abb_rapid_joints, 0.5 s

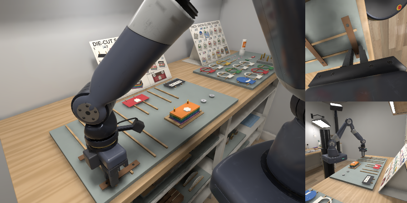R joints -64 46 92 0 42 133, 258 397 35, 1 0 -100, -94 -35 -1, 19. Torso joints 499. Base. Camera -64 402 428, 81 -31 -50, -37 -93 -2
MoveAbsJ [-63.5,45.8,92.4,-0.3,41.5,133.3], vmax, fine, tool0;
g_MoveTo 19.4;
Set_torso [498.6];
Set_base [0.0,0.0,0.0];

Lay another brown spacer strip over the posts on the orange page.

MoveAbsJ [-63.4,43.9,92.6,-0.3,43.3,133.1], vmax, fine, tool0;
g_MoveTo 13.1;
Set_base [-0.1,0.0,0.0];
